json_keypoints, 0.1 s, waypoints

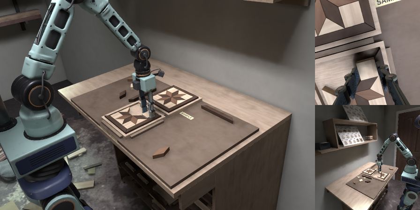R 468 -6 63, -1 0 -100, -2 -100 0, 43. Base. Camera -132 -950 736, 49 71 -50, 78 -61 -10
{"arm": {"points": [468.9, -5.8, 183.1, 468.9, 25.2, 63.0, 467.7, -38.0, 63.2]}, "base": [0.0, 0.0, 0.000]}

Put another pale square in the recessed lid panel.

{"arm": {"points": [469.7, -5.2, 183.1, 468.7, 28.3, 62.7, 467.9, -41.1, 63.5]}, "base": [-0.4, -0.3, 0.000]}
